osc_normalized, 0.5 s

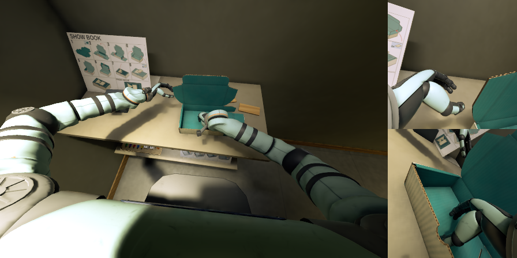R 453 0 15, 0 1 -100, 90 44 1, 49, tips 13 8 105, 18 70 106, 4 70 105. L 577 172 107, 14 -85 -50, -99 -16 0, 32, tips 13 -18 104, 18 -62 105, 3 -62 105. Base. Head 6 56. Camera 105 8 604, 47 5 -88, 10 -100 -1

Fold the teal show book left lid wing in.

[0.000, 0.000, 0.000, 0.000, 0.000, 0.000, -0.26, -0.005, 0.007, -0.002, 0.000, 0.000, 0.000, 0.000, 0.000, 0.000, 0.017, -0.158, -0.035, 0.003, -0.053, 0.028, 0.22, 0.000, 0.000, 0.000, 0.000, 0.000, 0.000, 0.000, 0.000, 0.000, 0.000, 0.000, 0.000, 0.000, 0.000]
